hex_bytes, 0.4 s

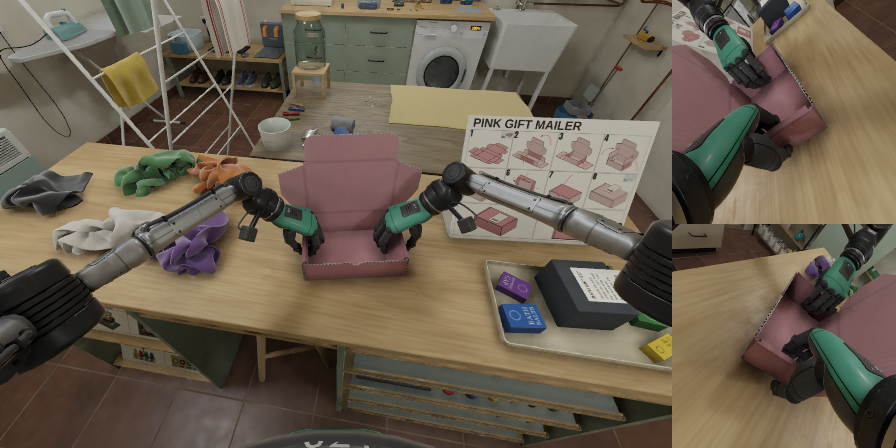R 147 545 426, -1 100 0, -100 -1 -6, 37, tips 15 21 124, 21 73 125, 4 73 125, -13 74 122, -28 75 109. L -76 549 420, 1 100 0, -100 1 -7, 3, tips 16 -41 122, 22 -59 124, 5 -59 124, -12 -60 120, -28 -60 110. Base. Head 0 46. Camera 572, 0 73 68, 100 0 0

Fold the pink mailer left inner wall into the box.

7E87F3809800800800A997FD83A8008008108018008008008007A48017FF7B2800800800800800800800FFF800800800800800800800800800800800800800800800800800800800800
